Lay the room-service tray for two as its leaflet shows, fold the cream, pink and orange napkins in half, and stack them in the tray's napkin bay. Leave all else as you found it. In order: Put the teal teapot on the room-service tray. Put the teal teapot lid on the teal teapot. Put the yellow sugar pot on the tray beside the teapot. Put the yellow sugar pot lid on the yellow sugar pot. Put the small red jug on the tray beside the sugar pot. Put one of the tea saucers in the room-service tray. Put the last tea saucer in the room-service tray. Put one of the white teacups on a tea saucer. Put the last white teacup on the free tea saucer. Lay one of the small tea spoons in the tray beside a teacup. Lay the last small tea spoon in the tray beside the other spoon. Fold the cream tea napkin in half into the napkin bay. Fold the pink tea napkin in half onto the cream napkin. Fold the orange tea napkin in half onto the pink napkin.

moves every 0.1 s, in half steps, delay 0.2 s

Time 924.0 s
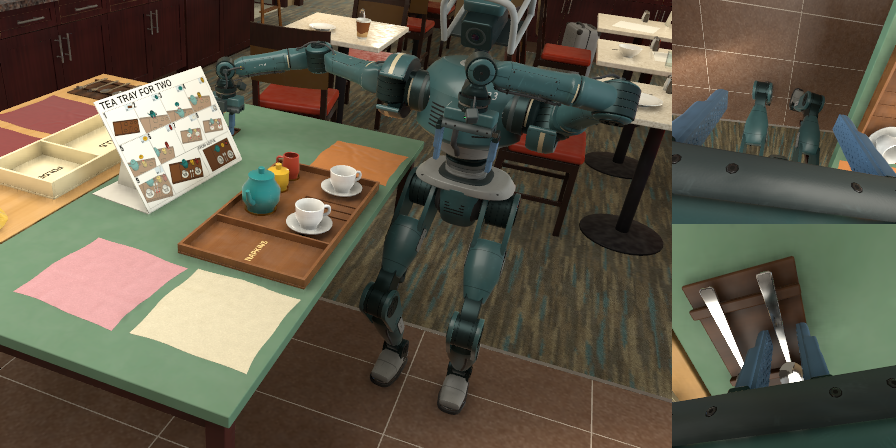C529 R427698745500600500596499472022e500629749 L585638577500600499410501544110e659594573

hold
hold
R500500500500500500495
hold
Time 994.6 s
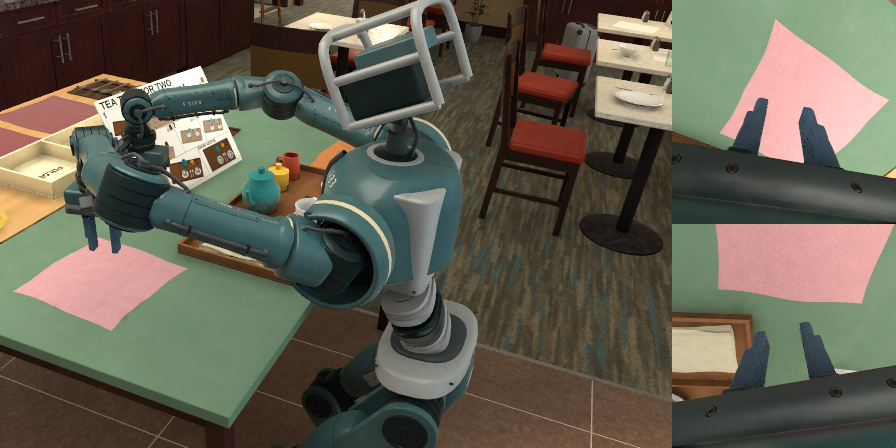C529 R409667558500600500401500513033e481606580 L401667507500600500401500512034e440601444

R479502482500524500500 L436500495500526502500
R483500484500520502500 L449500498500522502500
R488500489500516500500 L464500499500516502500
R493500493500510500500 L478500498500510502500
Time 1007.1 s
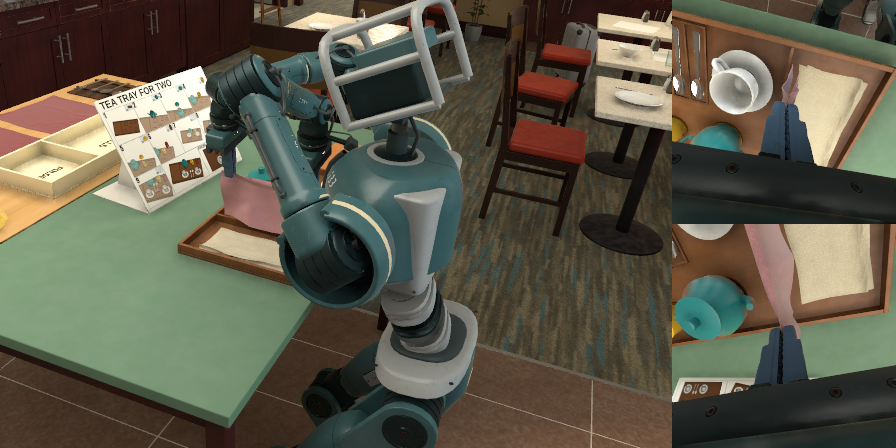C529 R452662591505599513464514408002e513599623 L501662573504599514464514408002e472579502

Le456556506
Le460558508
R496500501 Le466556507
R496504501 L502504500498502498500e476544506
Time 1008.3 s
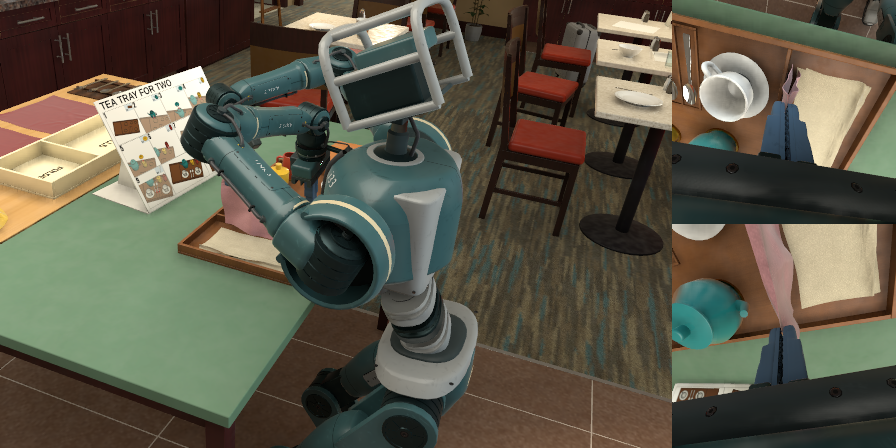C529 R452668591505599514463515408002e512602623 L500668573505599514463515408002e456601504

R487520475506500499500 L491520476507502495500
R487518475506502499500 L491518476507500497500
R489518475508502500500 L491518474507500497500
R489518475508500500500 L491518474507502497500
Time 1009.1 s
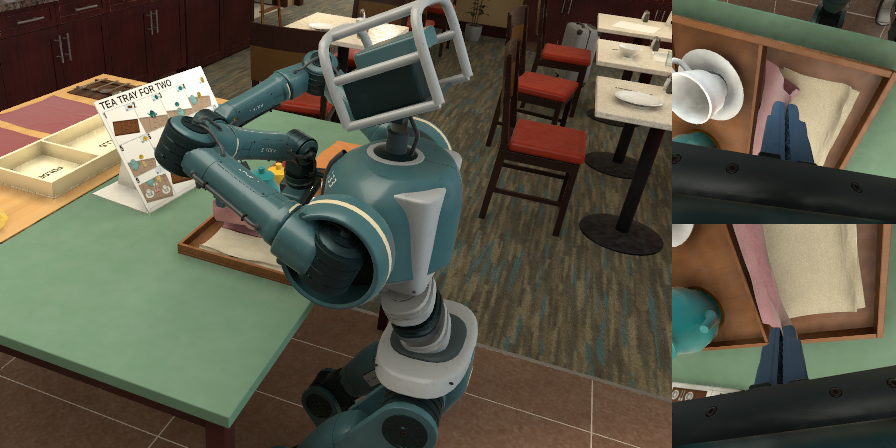C529 R448678580509597524464525410002e498603611 L496678562508597525464526410002e446604492

R489520475507500497500 L491520476507500497500
R488520477507500497500 L491520476507502497500
R488522477506500499500 L491522476507502497500
R491522476506500499500 L493522476507500497500
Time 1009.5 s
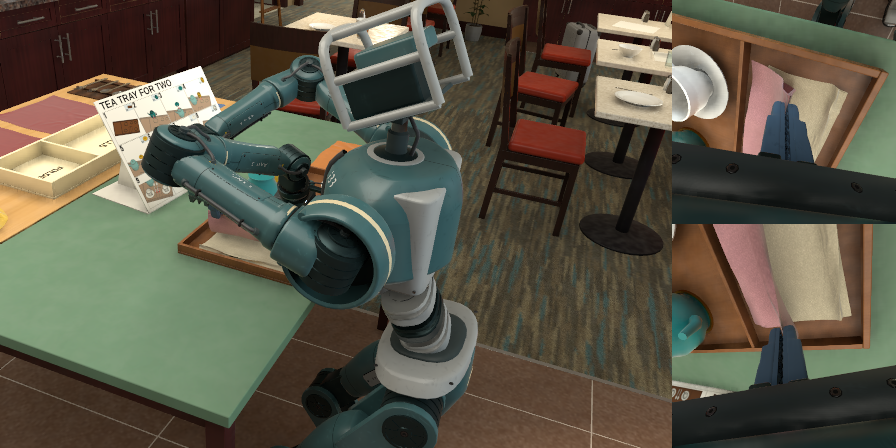C529 R447682575511595528464530412002e494605607 L494682557510595529465531411002e443605487

R491524476506500499500 L491524476505500497500
R490524478 L490524478505502497500
R490526480504500499500 L492526480
R489524482 L492526480502500498500
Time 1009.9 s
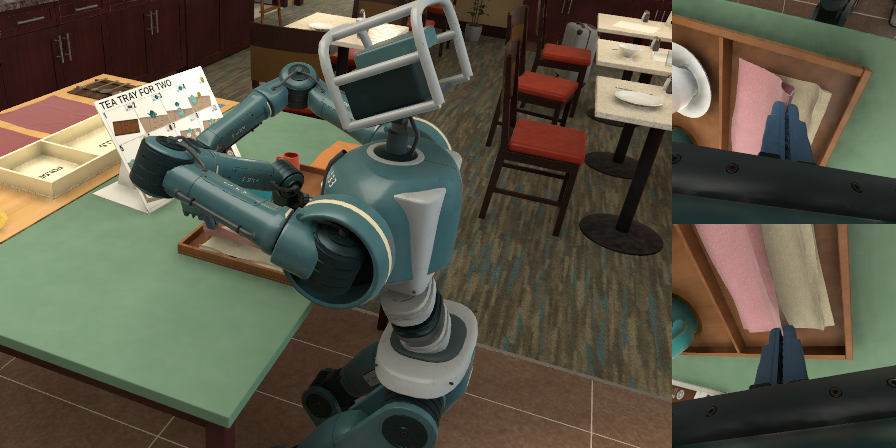C529 R445686570512594533465535413002e489607600 L493686552511594533465535413002e440608482

R492524480504500501500 L492524480504500499500
R493520482504500501500 L493520482
R494516487 L497518485502500498500
R495512493502500498500 L498512491502500498500
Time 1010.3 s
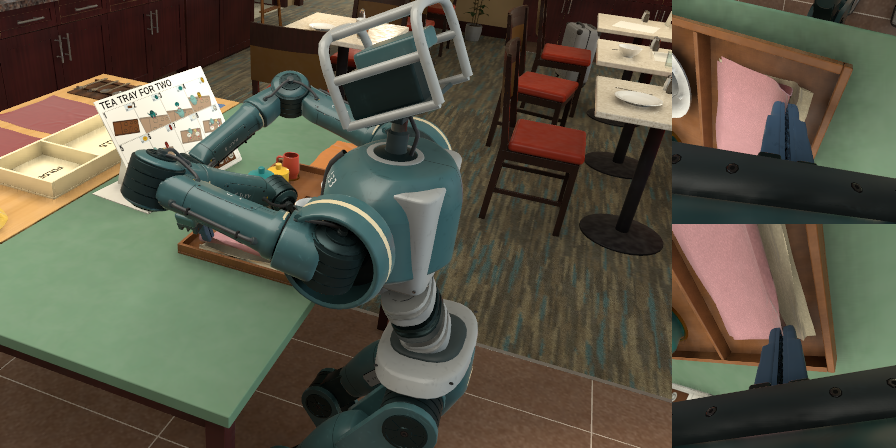C529 R443692565513593536465538414002e484612594 L491692547513592536465538414002e437613476

R497508495 L497508495
hold
hold
R500500502500500502507 L500500500500500500510
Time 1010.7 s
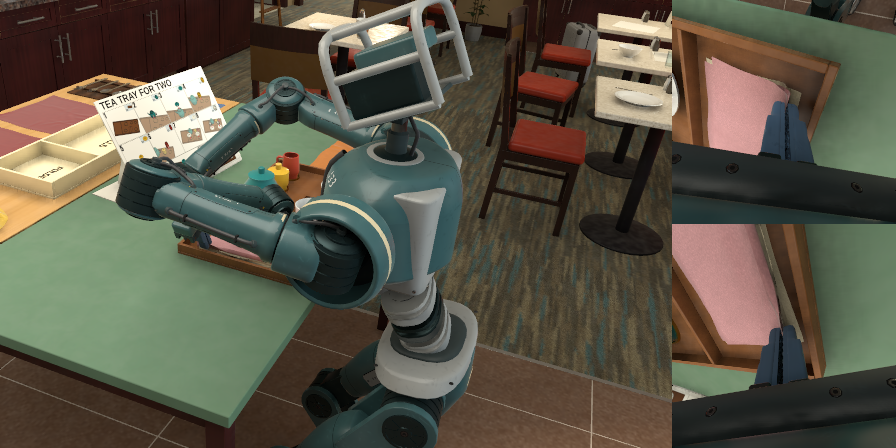C529 R442695563514592537466539415002e483613592 L490694545513592537466539415002e436614475

L500500500500500500507
R500500500500500500509 L500500500500500500508
hold
R502500500500500500504 L500500502500500500506
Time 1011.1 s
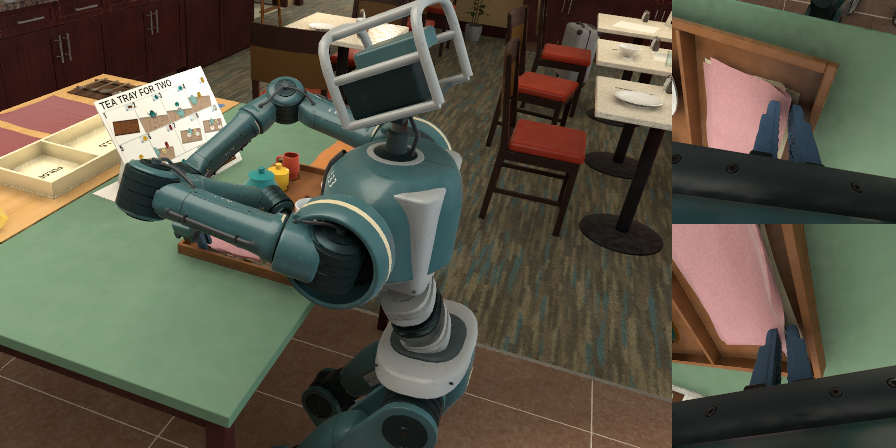C529 R442695563513592537465539415012e483613592 L490695545513592537466539415008e436614475

R502498502 L501498504
R501498504 L501498504
R501498504 L501498504
R501498504
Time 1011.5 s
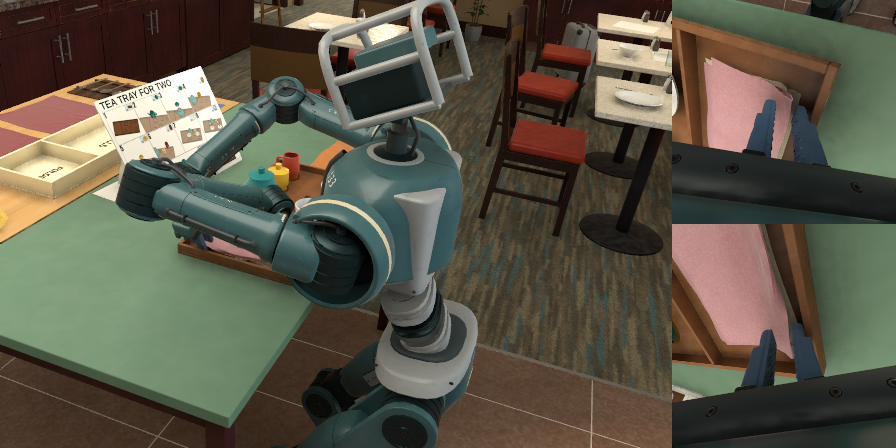C529 R442695564513592537465539415018e483613592 L490694546513592537466539415018e436614475

R500494500 L500494500
R499486496498500500500 L499486496
R498474491496500501500 L498474491496500501500
R496462487495500503503 L494462487493500503503
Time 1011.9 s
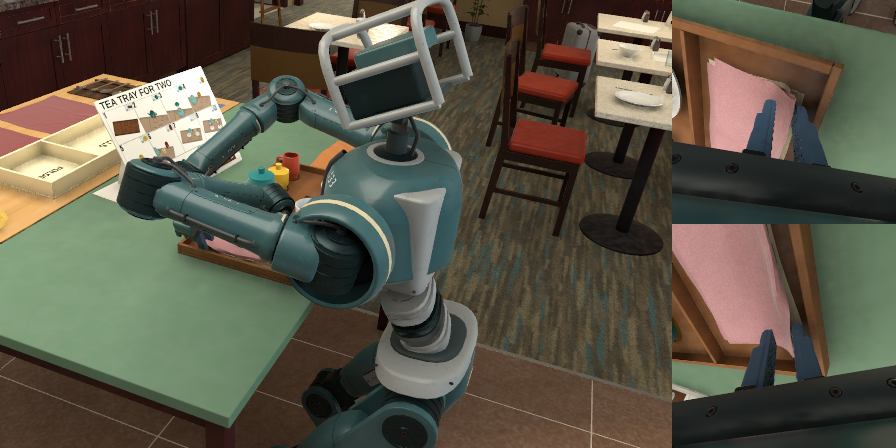C529 R442694564513592537465539415018e483613593 L490694546513592537466539415018e437614475

R496448489493500503500 L496448491493500503500e512454490
R498438498489500504506 L499440496489500504505
R506436511485500505500e531462537 L504438511485502505500
R511440525480502506503 L509440524482502507504
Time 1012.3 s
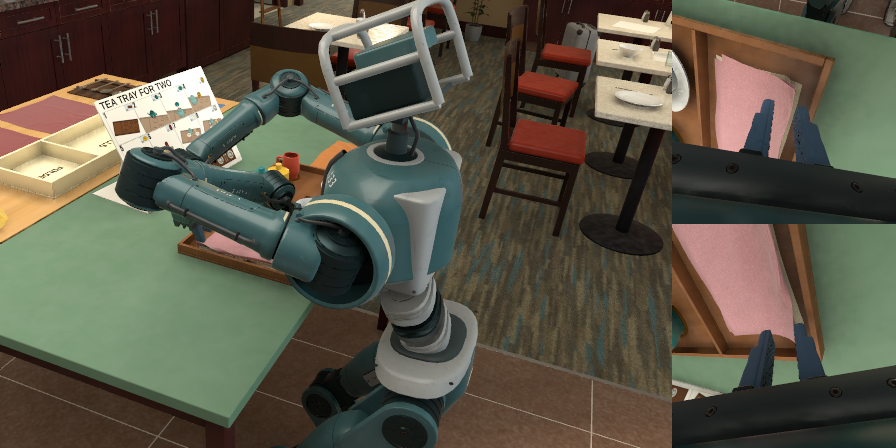C529 R442686562511594533465535413021e485608594 L490686544512593533465536413021e438607473

R511444535480502508500 L512444531480502508500
R515446540480502508503 L515446536480502508503
R517446540480502506500 L517446538480502506500
R517448540480502506500 L517448538480502506500
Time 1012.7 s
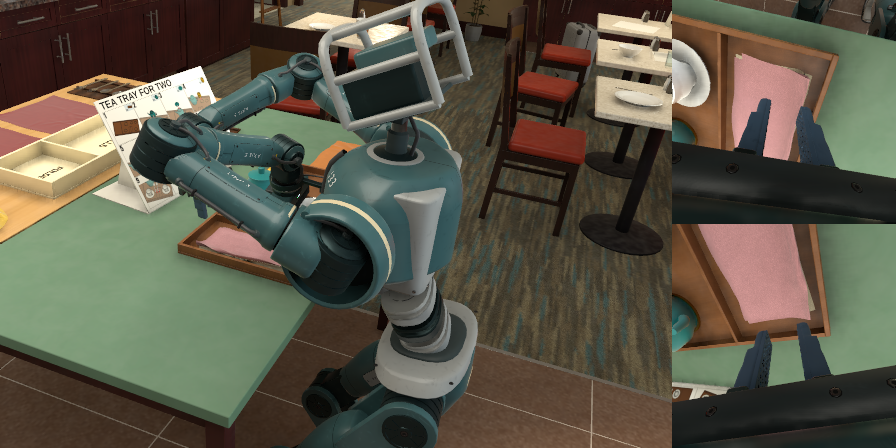C529 R443672567507598520463521410028e494601605 L491672548507598521463522410028e443598480

R513454535484502507500 L514454533484502507500
R512460531487500506503 L511462529487502506503
R508470522489500502500 L508472520489500504500
R505482515494500501500 L506480513493500503500
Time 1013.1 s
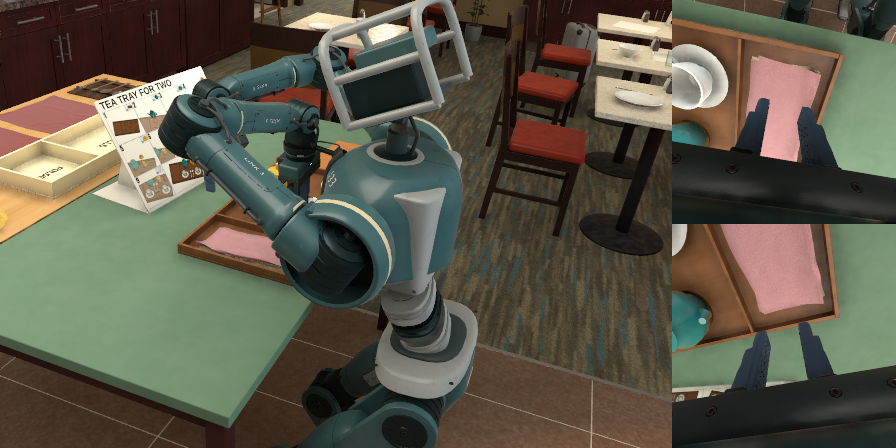C529 R447660576501600505460505408034e508599619 L495660557502600505460505408034e453592494

R503492507496500501500 L502490509
R500496502
L500500500500500500500
hold
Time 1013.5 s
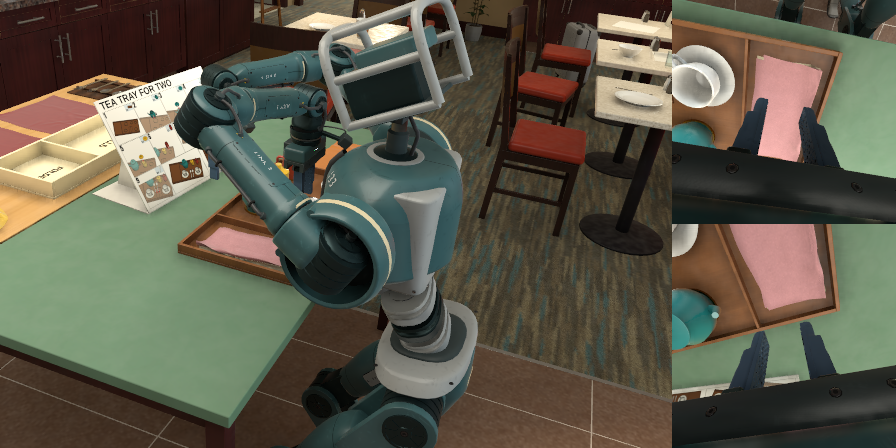C529 R448656579500600500461500408034e511599621 L496656560500600501460501408034e456591497

hold
B500499500
B500497500
B500495500
B499493500
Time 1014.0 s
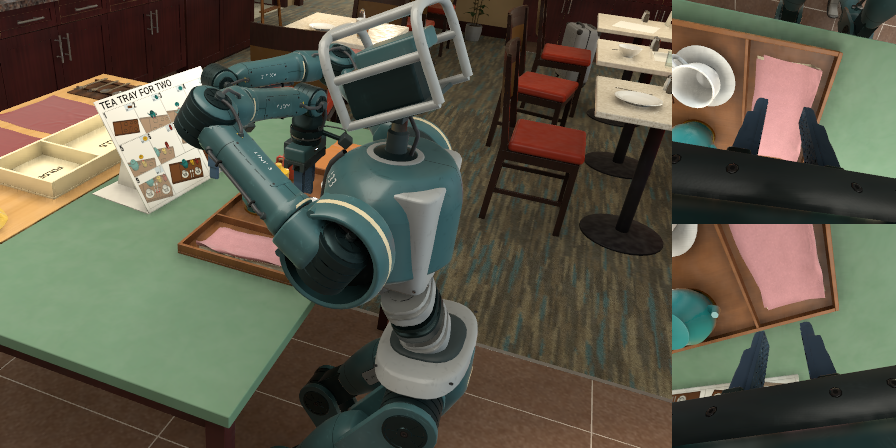C529 R448656579500600500461500408034e510599621 L496656560500600501460501408034e456591497

B499491500
B500489500
B500487500
B499485500
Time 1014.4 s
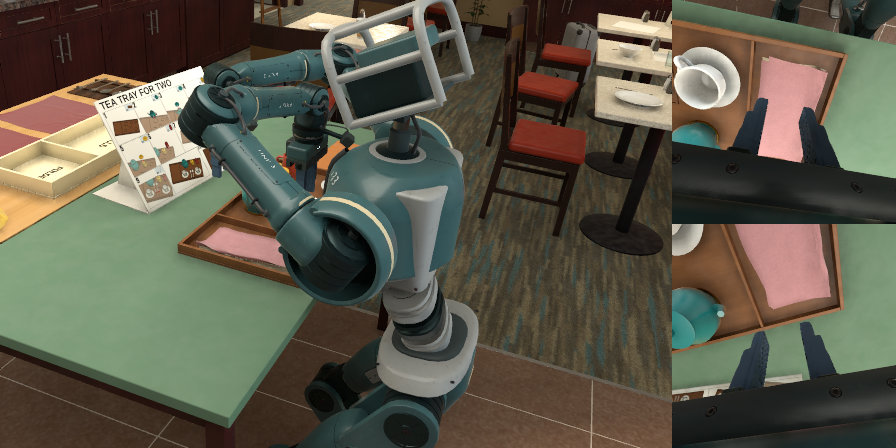C529 R449656581500600500460500408034e512599623 L497656562500600501460501408034e457591500

B499482500
B499480500
B499479501
B499477501
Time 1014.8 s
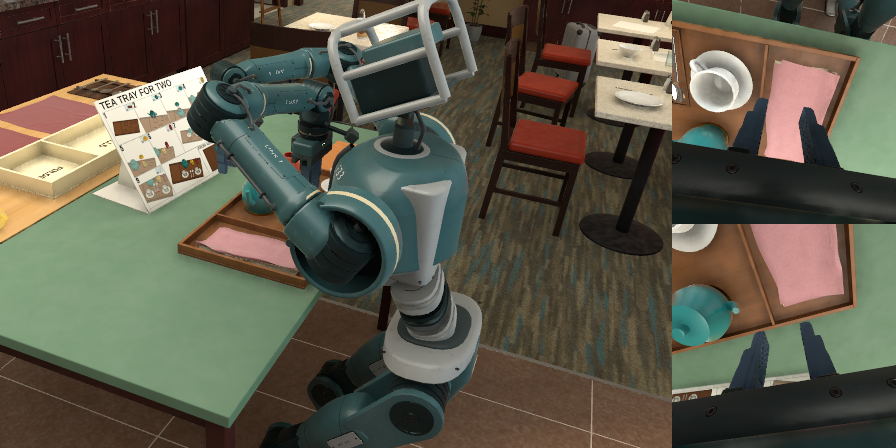C529 R452656587500600500460500408034e514599629 L500656568500600501460501408034e460591506

B499475500
B499473500
B499472500
B499470500
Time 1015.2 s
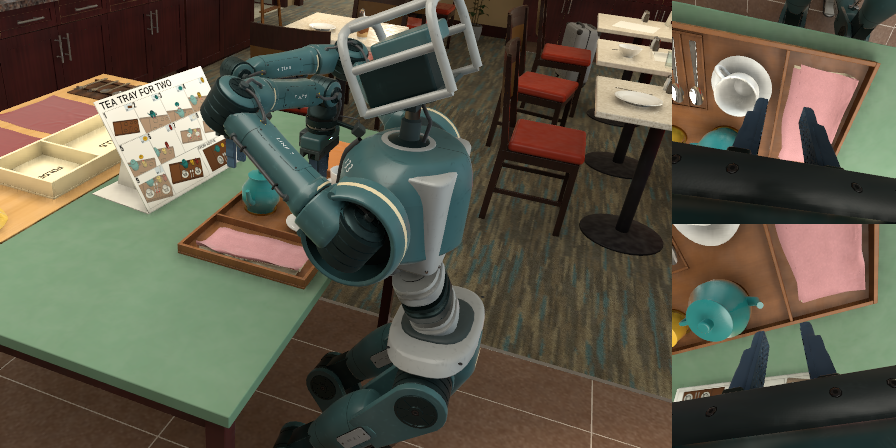C529 R456656597500600500461500408034e518599639 L504656577500600501460501408034e464591515

B499469500
B499467500
B498466500
B498465501
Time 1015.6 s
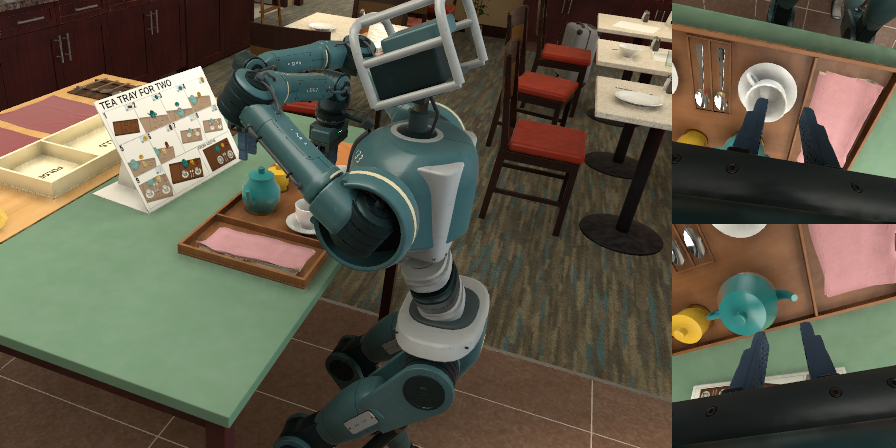C529 R462656610500600500461500408034e525599654 L510656591500600501460501408034e471591530

B498464501
B499463500
B499462500
B499462500
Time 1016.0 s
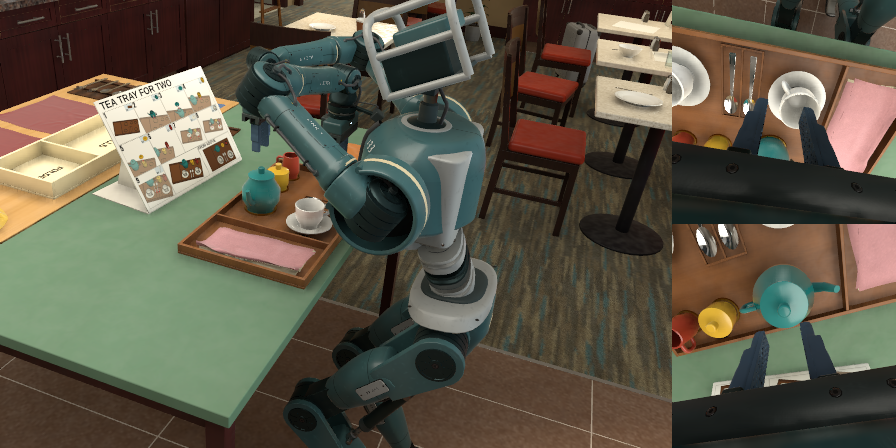C529 R468656622500600500461500408034e530599665 L515656603500600501461501408034e476591541

B498461500
B498461500
B498460501
B498460501
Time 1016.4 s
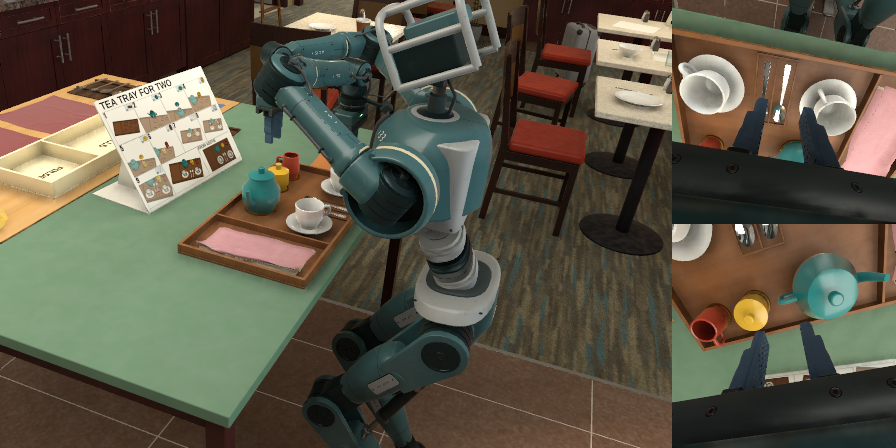C529 R474656638500600500461500408034e537599680 L522656619500600501460501408034e483591556

B498460500
B499460500
B499460500
B498461500
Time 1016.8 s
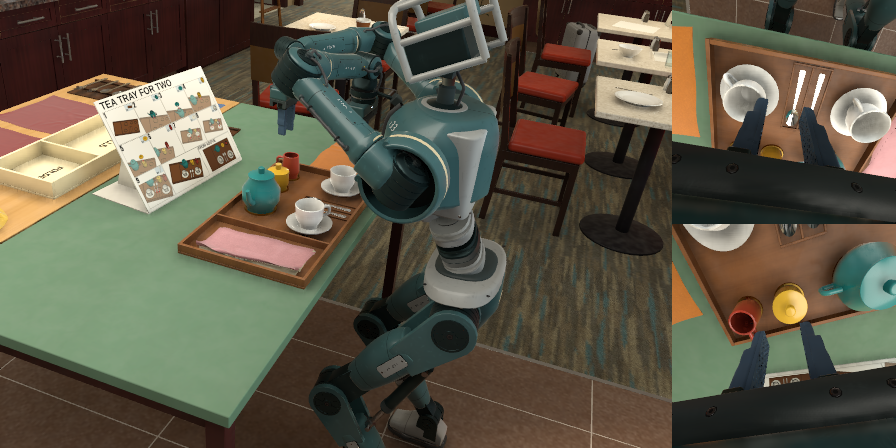C529 R483656656500600500461500408034e546599700 L530656637500600501461501408034e492591576

B498461500
B498461500
B499462501
B499463501
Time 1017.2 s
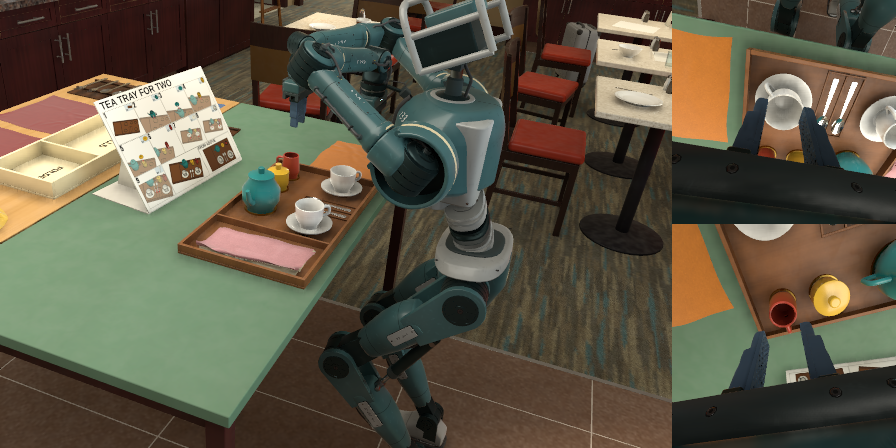C529 R489656670500600500461500408034e551599712 L537656651500600501461501408034e497591588

B499464500
B498465500
B498466500
B498467500
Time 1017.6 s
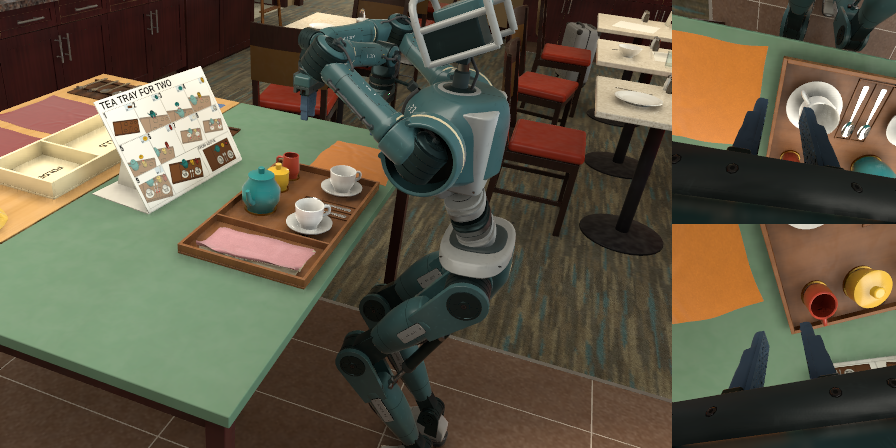C529 R496656687500600500461500408034e559599731 L544656668500600501461501408034e505591607

B499468500
B499470500
B499472500
B499473501
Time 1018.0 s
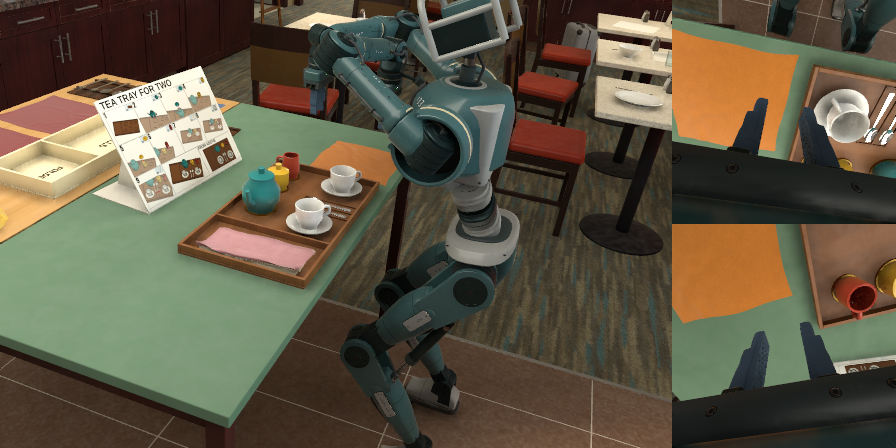C529 R502656700500600500461500408034e565599744 L550656681500600501461501408034e511591619

B499475501
B499477500
B499478500
B499480500
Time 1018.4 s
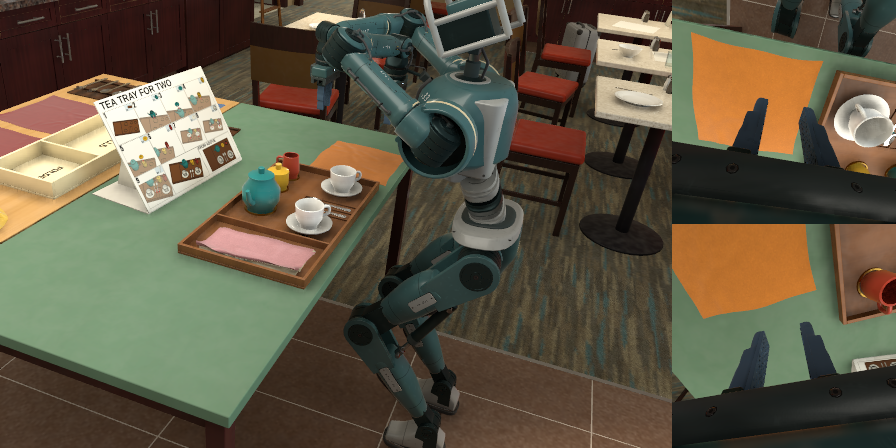C529 R506656709500600500461500408034e568599752 L554656690500600501461501408034e515591627

B499482500
B499484500
B500486500
B500489500
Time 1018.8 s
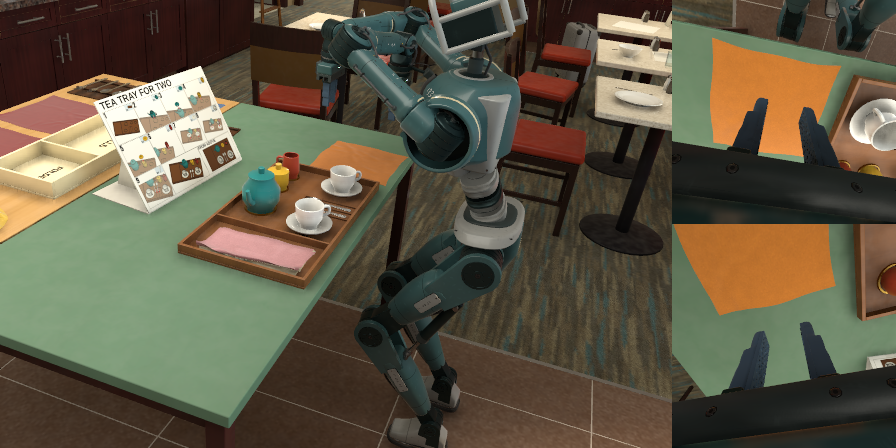C529 R510656717500600500461500408034e572599760 L558656699500600501461501408034e518591635

B500491500
B499493500
B499495500
B500497500
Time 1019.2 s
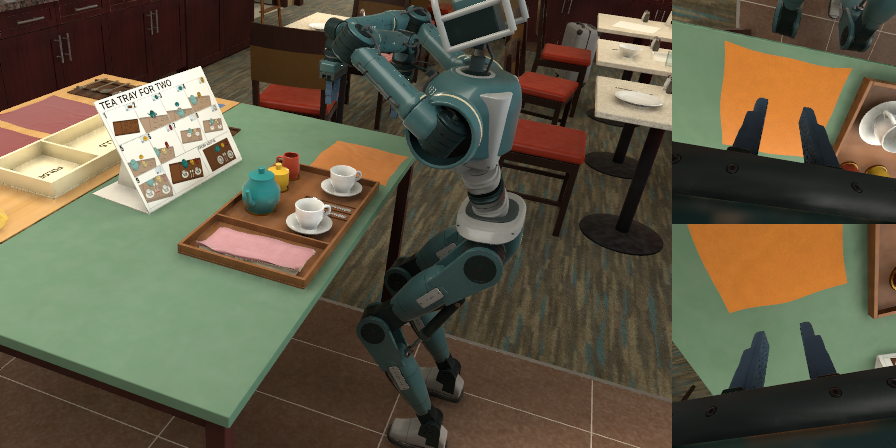C529 R512656722500600500461500408034e574599765 L560656704500600501461501408034e521591641

hold
hold
hold
hold
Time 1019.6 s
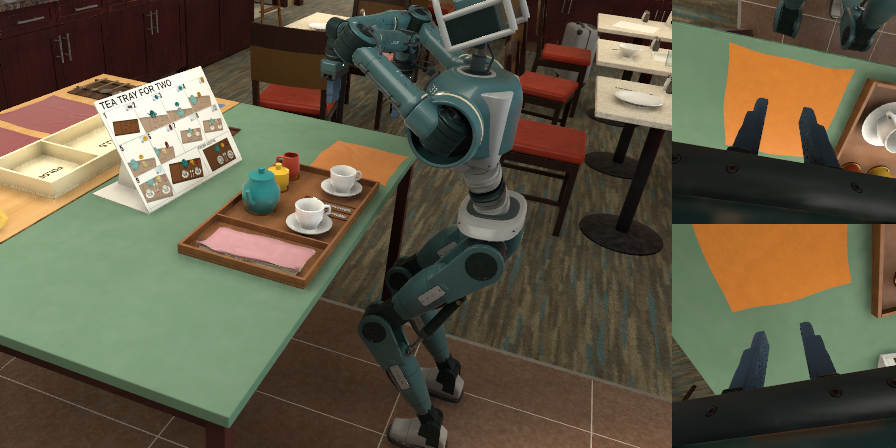C529 R512656724500600500461500408034e574599766 L560656705500600501461501408034e521591642

hold
R500510500 L500510500
R500522498 L500522498
R500540498 L498540498
R500556498 L498554498
